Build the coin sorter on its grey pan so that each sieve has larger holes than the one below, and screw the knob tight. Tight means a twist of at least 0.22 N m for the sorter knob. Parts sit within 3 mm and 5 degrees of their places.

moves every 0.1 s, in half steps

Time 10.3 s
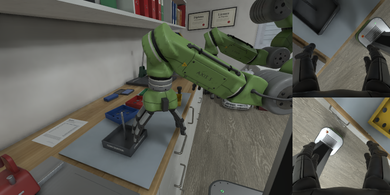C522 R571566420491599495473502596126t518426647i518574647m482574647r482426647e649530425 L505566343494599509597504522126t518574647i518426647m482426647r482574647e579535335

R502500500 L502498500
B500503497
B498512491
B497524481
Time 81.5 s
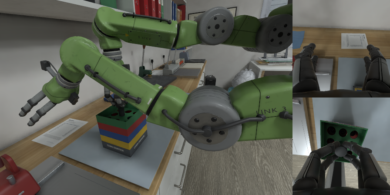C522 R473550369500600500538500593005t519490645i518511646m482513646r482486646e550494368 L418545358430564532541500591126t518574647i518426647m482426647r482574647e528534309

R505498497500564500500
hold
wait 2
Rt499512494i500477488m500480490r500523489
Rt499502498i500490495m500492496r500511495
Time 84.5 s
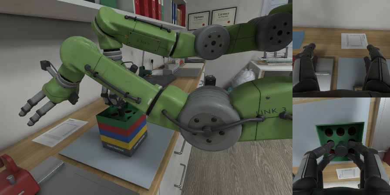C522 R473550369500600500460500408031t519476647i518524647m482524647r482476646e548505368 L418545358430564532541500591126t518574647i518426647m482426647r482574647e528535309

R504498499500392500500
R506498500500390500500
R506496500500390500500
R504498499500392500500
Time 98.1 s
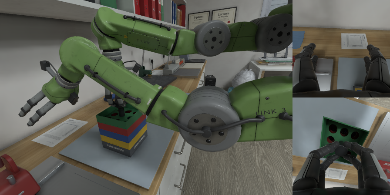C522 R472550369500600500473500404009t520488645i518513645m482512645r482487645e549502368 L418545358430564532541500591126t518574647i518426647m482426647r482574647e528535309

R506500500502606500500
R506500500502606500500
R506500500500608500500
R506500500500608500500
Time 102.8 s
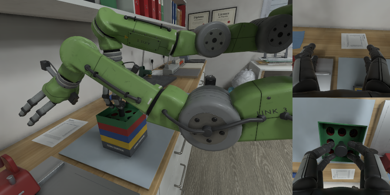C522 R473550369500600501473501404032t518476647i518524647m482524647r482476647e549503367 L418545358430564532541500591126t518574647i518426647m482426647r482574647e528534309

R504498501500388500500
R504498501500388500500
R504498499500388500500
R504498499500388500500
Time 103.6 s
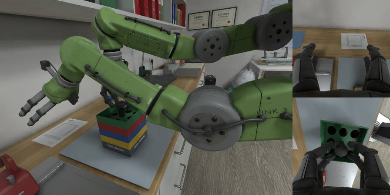C522 R473550369500600500598500480032t518476647i518524647m482524647r482476647e548507368 L418545358430564532541500591126t518574647i518426647m482426647r482574647e528534309

R504498499500386500500
R504498501498388500500
R504498501499396502500
R504500501500434502500
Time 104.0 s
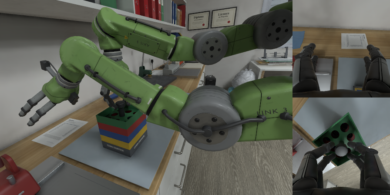C522 R473550369499600500584501554032t518476647i518524647m482524647r482476647e548508368 L418545358430564532541500591126t518574647i518426647m482426647r482574647e528534309

R506498499500474500500
R506496499500496500500
hold
Rt500503500i500497500m500497500r500504500
Rt500509500i500491500m500491500r500509500
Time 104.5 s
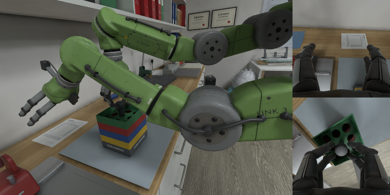C522 R473550369500600500582501558031t518477647i518523647m482523647r482477647e548509368 L418545358430564532541500591126t518574647i518426647m482426647r482574647e528534309

Rt500502499i500497499m500497499r500503499
Rt500508497i500488496m500488496r500512496
Rt500504500i500496500m500496500r500504500
Rt500503501
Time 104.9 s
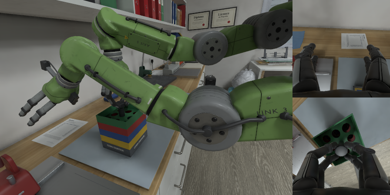C522 R473550369500600500582500558015t518484645i518515645m482515645r482485645e548509368 L418545358430564532541500591126t518574647i518426647m482426647r482574647e528534309

Rt500499500i500498500m500499500r500502500
Rt500507496i500487494m500488494r500512494
Rt500513494i500479490m500480490r500520490
Rt500510496i500485493m500486494r500515493
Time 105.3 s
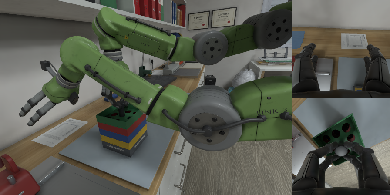C522 R473550369500600500582500557012t519486645i518514645m482512644r482487645e548509368 L418545358430564532541500591126t518574647i518426647m482426647r482574647e528534309

R504498499500508500500
R504498499500546500500i500485494
R504498499500586500500i500484493m500486494r500515493
R504498499500608500500t500510495i500483492m500485493r500516492
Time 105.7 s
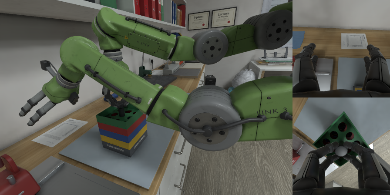C522 R473550369500600500596500529011t519486645i518514645m482512644r482487645e548508368 L418545358430564532541500591126t518574647i518426647m482426647r482574647e528534309

R504498501500614500500t500511495i500481491m500482492r500519491
R504498501500614500500t500513494i500479490m500481491r500521490
R504498501500612500500
R504498501500612500500m500481491
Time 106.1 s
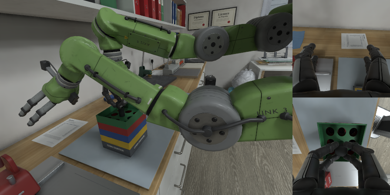C522 R473550369500600500586500449010t519487645i518514645m482512644r482488645e548505368 L418545358430564532541500591126t518574647i518426647m482426647r482574647e528534309

R504498501500614500500e500490500
R504498501500614500500t499512495
R504498501500612500500
R506498500500612500500
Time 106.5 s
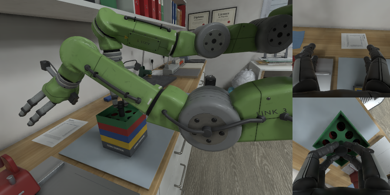C522 R472550369500600500521500402010t519487645i518514645m482512644r482488645e549503368 L418545358430564532541500591126t518574647i518426647m482426647r482574647e528534309

R506498500500614500500
R506498500500614500500e498484500
R506500500500612500500
R506500499500612500500
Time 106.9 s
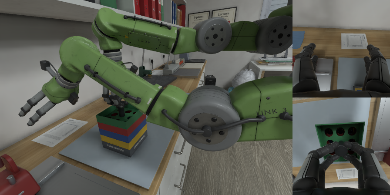C522 R472550369500600500443500418010t519487645i518514645m482512644r482488645e550500368 L418545358430564532541500591126t518574647i518426647m482426647r482574647e528534309

R506500499500614500500
R506500499500614498500
R506500499498612500500e499490502
R506500499500612500500i500478489e499504502 Le496502501
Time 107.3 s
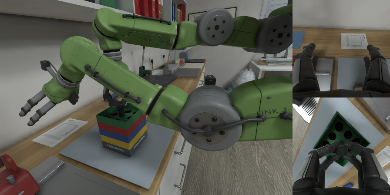C522 R473550369500600500401500487010t519487645i518513645m482512644r482488645e550496368 L418545358430564532541500591126t518574647i518426647m482426647r482574647e528535309

R506500499500614500500e498504500
R504500499500614500500e498500500
R506500499498612500500e498498500
R504500499498612500500e498500500
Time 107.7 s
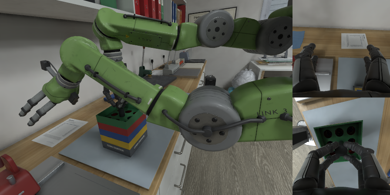C522 R473551369500600500423500564010t519487645i518514645m482512645r482488645e550496368 L418545358430564532541500591126t518574647i518426647m482426647r482574647e528534309

R504500499500612500500e498498500
R504500499500614500500e500502500
R504500499500614500500e498500500
R504500499500614500500e500500500
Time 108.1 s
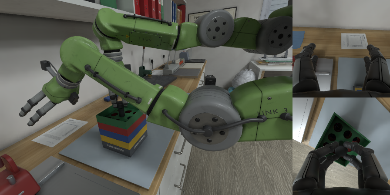C522 R473551369500600500495500600010t519487645i518514645m482512644r482488645e550496368 L418545358430564532541500591126t518574647i518426647m482426647r482574647e528534309

R504500499500606500500e498498500
R504500499500568500500
hold
hold
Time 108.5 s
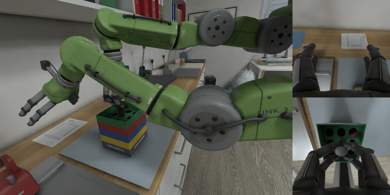C522 R473551369500600500544500590010t519487645i518514645m482512645r482488645e550495368 L418545358430564532541500591126t518574647i518426647m482426647r482574647e528534309

hold
Rt500506497i500488495m500490496r500511495
Rt500499500i500499500m500499500r500501500
Ri500501500m500501500r500499500
Rt500499500i500502500m500502500r500498500
Rt500498500i500502500m500502500r500498500
Rt500497500i500502500m500503500r500497500
Rt499492501i500507501m500508501r500492501
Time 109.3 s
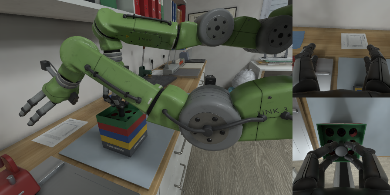C522 R473551369500600500544500590016t519484645i518516645m482515645r482485645e550495368 L418545358430564532541500591126t518574647i518426647m482426647r482574647e528534309

Rt499492501i500509501m500510501r500490501
Rt499495501m500507501r500493501
Rt500498501i500503501
R504498501500476502500m500501501
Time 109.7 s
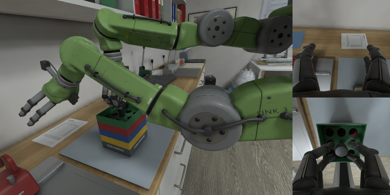C522 R473551369500600500544500590031t518477646i518524646m482523646r482477646e550496368 L418545358430564532541500591126t518574647i518426647m482426647r482574647e528534309

R504498501500432502500
R504498499500400500500i500499500
R504498499500390500500
R504498499500388500500e492520502 Le496498501
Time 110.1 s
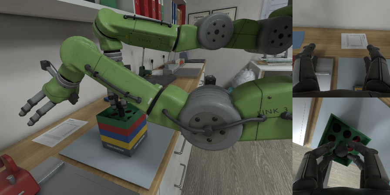C522 R473551369500600500483500599031t519477647i518524647m482524647r482477646e550498368 L418545358430564532541500591126t518574647i518426647m482426647r482574647e528534309

R504498501500388500500
R504498501500388500500
R504496499498388500500
R504498499500388500500
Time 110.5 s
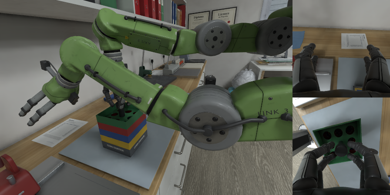C522 R473551369500600500416500555031t519477647i518524647m482524647r482476646e549502368 L418545358430564532541500591126t518574647i518426647m482426647r482574647e528534309

R504498501500388500500
R504498501500388500500
R504498501500388500500
R504498499500388500500
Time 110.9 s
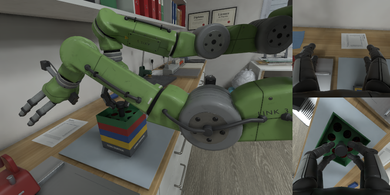C522 R473551369500600500403500476031t519477647i518524647m482524647r482476646e549504368 L418545358430564532541500591126t518574647i518426647m482426647r482574647e528534309

R504498499500388500500
R504498499500388500500
R506498499500388500500
R506498499500388500500
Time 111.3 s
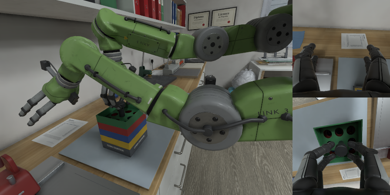C522 R473551369500600500451500413031t519477647i518524647m482524647r482476646e548506368 L418545358430564532541500591126t518574647i518426647m482426647r482574647e528534309

R504498501500388500500
R504498501500388500500
R504498501500388500500
R506498499500386500500
